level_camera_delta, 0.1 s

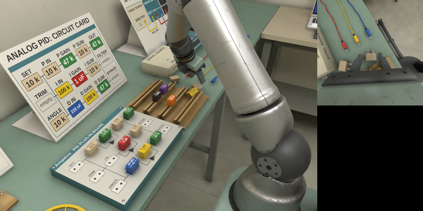R 148 559 979, 39 87 31, 61 0 -79, 48. Camera 587, 0 58 82, 100 0 0

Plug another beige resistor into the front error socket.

R501510500500500500500
